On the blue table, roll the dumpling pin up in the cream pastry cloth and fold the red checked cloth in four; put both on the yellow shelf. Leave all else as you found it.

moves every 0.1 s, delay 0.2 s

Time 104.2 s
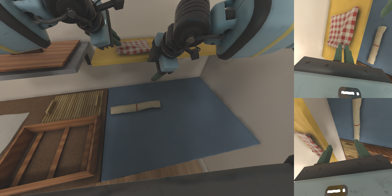C547 R506557339468582547516554417070e598515293 L473538357525565572513572431008e395520280 E494547

R492525494493501497500 L490495455494500499500
R490532495 L488497463492500498500
R487540496498500499500e487513509 L487499471491500498500
R485546497e485517510 L486501476490500498500
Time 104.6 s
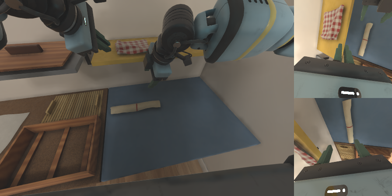C547 R503566336473589537517543411070e593517296 L469535336525569568514567427008e386517271 E494547

R484548497e485519510 L486502478490500498500
R484550496 L486502479489500498500
R484548497 L487501480490500499500
R485548501499500500500 L488501482491500499500
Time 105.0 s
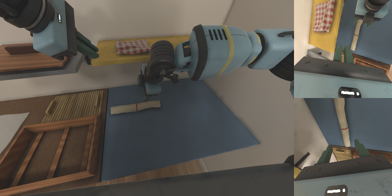C547 R498583335474590536517541410070e586524301 L463535326527576559515557420008e380517266 E494547

R486547506497500499500 L490501485493500499500
R487545513496501498500e477525506 L494501491495500499500
R489540519495501498500e476523504
R490531523495501498500 L499500500
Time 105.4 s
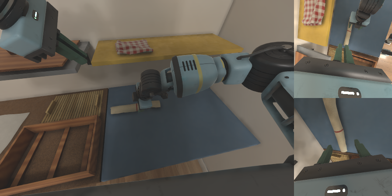C547 R491604335474590535517539410070e578536305 L458535317529583548516545412008e376518262 E494547

R492521524496501499500 L500500500
R494513518
R497505512
R499501506500500500500
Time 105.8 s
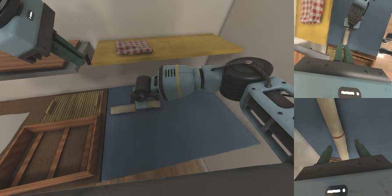C547 R486620344477593528517532407070e568546306 L456535316529584546517543411008e376518261 E494547

hold
hold
hold
R502504504499499500500
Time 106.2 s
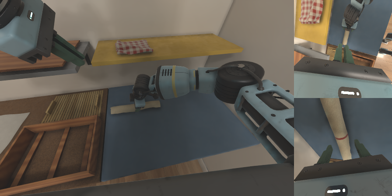C547 R485622348477594527517531406070e566547306 L457535316529584546517543411008e376518261 E494547

R504508509498499499500
R503514510497500499500
R501518508496500499500
R498520506496500499500
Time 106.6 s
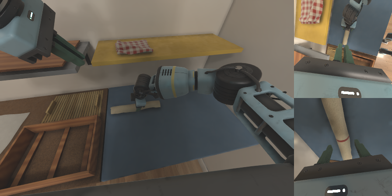C547 R486624350478594525518529406070e565549306 L457535316529584546517543411008e376518261 E494547

R496519504496500499500
R496515503497500499500
R498511502498500500500
R499506501499500500500
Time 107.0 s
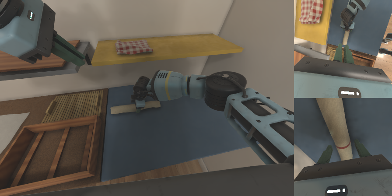C547 R486632353479596519518523404070e560555305 L457535316529584546517543411008e376518261 E494547

hold
R500501500500500500460
R500501500500500500460
R500501500500500500460
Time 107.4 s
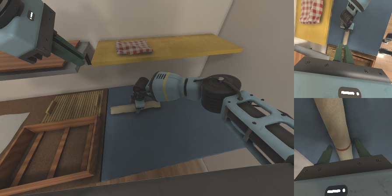C547 R485635353479596517518521404070e558557305 L457535316529584546517543411008e376518262 E494547

R500500500500500500460
R500500500500500500490
R500500500500500500490
R500500500500500500490
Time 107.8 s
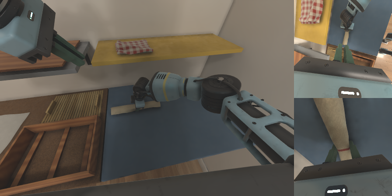C547 R485635353479596517518520404037e558557305 L457535316529584546517543411008e376518261 E494547

R500500500500500500490
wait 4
R500496498
R501490496
R504480493
R508471490501500500500
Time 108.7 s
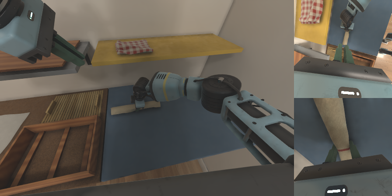C547 R485635353479596516518520404037e558557305 L457535316529584546517542411008e376518261 E494547

R516465488
R524462486501500501500
R530460486501501501500e540470498
R533460486501501500500e539471495
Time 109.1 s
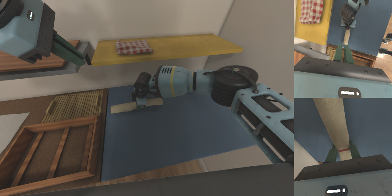C547 R489623349480596518519522404037e566549306 L457535316529584546517543411008e376518261 E494547

R535460488501500500500e541473491
R536459492501500500500e540475488
R536460498501500500500e538479486
R537461503502500500500e535482485
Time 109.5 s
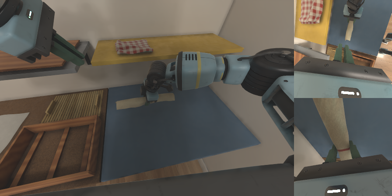C547 R502606343479596520518524405037e584536303 L457535316529584546517543411008e376518261 E494547

R539462506e535485483
R539461507502500501500e532486482
R538460507e530486481
R538462506502500500500
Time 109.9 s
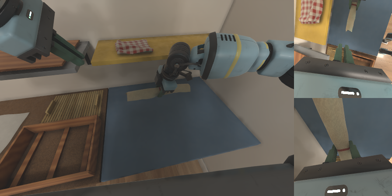C547 R517591342479595523518527405037e599528297 L457535316529584546517542411008e376518261 E494547

R539462507502501500500
R538460507502501500500
R538461508502500500500
R536461510503500500500
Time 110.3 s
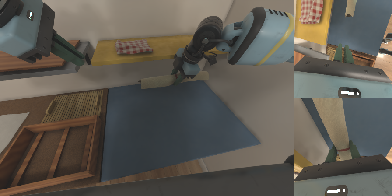C547 R536572345478594526517530406037e612524288 L457535316529584546517543411008e376518261 E494547

R533460515504500501500
R529460521506500501500e506489490
R523462527507500501500
R518466532507501501500
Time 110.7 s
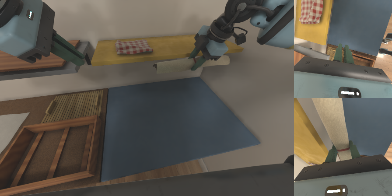C547 R550557349477593529517533407037e618521281 L457535316529584546517543411008e376518261 E494547

R510477540505501501500
R503489546503500500500
R497500549
R494506547500500500500
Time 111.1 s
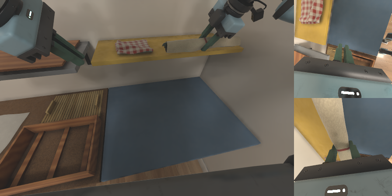C547 R560541363475589538516543411037e615517283 L457535316529584546517543411008e376518261 E494547

R494512539499501500500
R495516528498501499500
R497518517497500499500
R498516509497500499500
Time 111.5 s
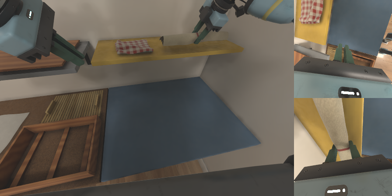C547 R559542381475589538517542411037e599518294 L457535316529584546517543411008e376518261 E494547

R499512504498500499500
R500507501
R500505500499500500500
hold
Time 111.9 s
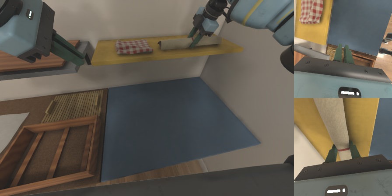C547 R557549388476591534517538409037e591520298 L457535316529584546517543411008e376518261 E494547

hold
R499504504499500500521
R499502506
R499501505
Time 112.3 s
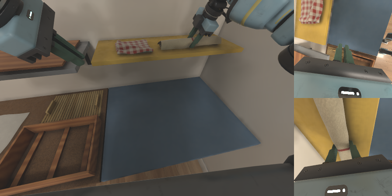C547 R558549388476591533517538409037e590520298 L457535316529584546517543411008e376518261 E494547

R501501499
R503498495
R504493493
R505487492
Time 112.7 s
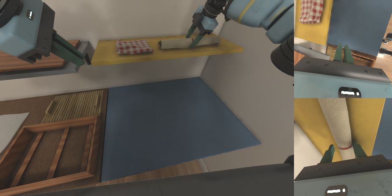C547 R557548390476591533517537409057e587520299 L457535316529584546517542411008e376518261 E494547

R505484489
R506480481
R508478473e528488485
R508479465499500500500e533487479
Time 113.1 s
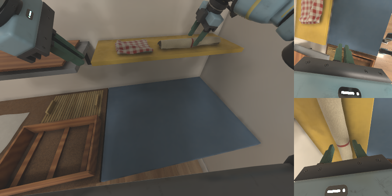C547 R559543386476591533517537409058e591518297 L457535316529584546517543411008e376518261 E494547

R507481458
R505483454498500500500
R505485456498500500500
R504489467498500500500
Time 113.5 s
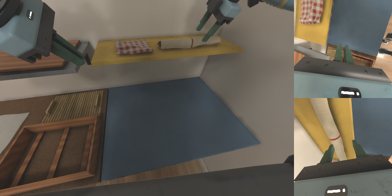C547 R562534371477592532517537409058e605513289 L457535316529584546517543411008e376518261 E494547

R502493479498500500500
R500497490
hold
R500500500
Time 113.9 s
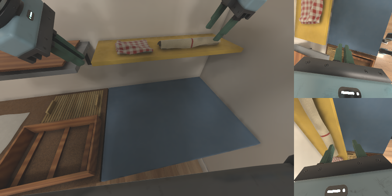C547 R563529357477592531517535408058e614512281 L457535316529584546517543411008e376518261 E494547

hold
L500500500500500500540
L500500500500500500540
L500500500500500500540
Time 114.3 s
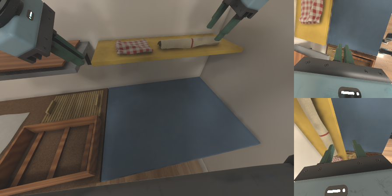C547 R563529356477593530517534408058e614511281 L457535316529584546517543411010e376518261 E494547

L500500500500500500527
hold
hold
hold
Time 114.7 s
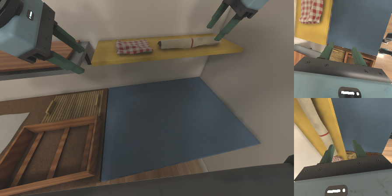C547 R563529356477593530517534408058e614511281 L457535316529584546517543411058e376518261 E494547

hold
hold
hold
hold
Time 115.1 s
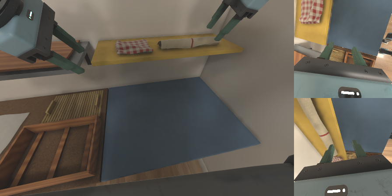C547 R563529356477593530517534408058e614511281 L457535316529584546517543411058e376518261 E494547

hold
hold
hold
hold
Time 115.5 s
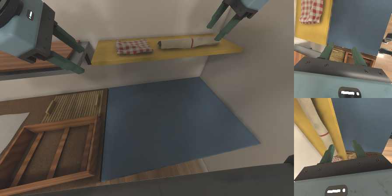C547 R563529356477593530517534408058e614511281 L457535316529584546517543411058e376518261 E494547

done
